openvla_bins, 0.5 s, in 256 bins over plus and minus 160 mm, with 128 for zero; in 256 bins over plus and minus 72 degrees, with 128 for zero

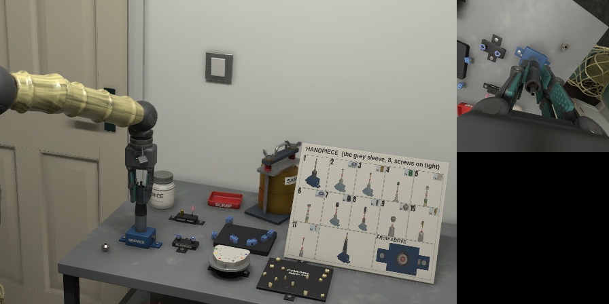R -248 120 1822, -5 94 33, -99 -8 8, 24. Base. Camera 896, 5 -94 -34

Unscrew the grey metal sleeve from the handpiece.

128 128 128 133 34 95 35 128 128 128
